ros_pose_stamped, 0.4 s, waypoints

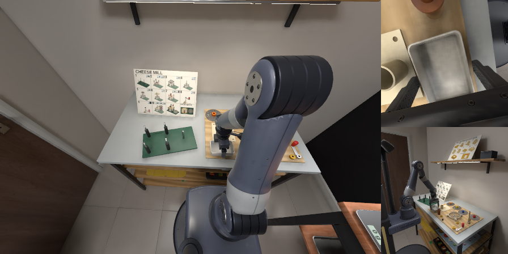R 380 -13 42, 0 -14 -99, -100 -1 0, 98. Base. Camera 16 156 680, 62 2 -78, 3 -100 0
pose: {position: {x: 0.3804, y: -0.0126, z: 0.0416}, orientation: {x: 0.710, y: -0.701, z: 0.050, w: 0.050}}
gripper: {position: 0.0984}
base: {forward: 0.0000, left: 0.0000, turn_left: 0.000}

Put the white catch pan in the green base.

pose: {position: {x: 0.3801, y: -0.0128, z: 0.0417}, orientation: {x: 0.706, y: -0.704, z: 0.051, w: 0.050}}
gripper: {position: 0.0784}
base: {forward: 0.0005, left: -0.0005, turn_left: 0.001}
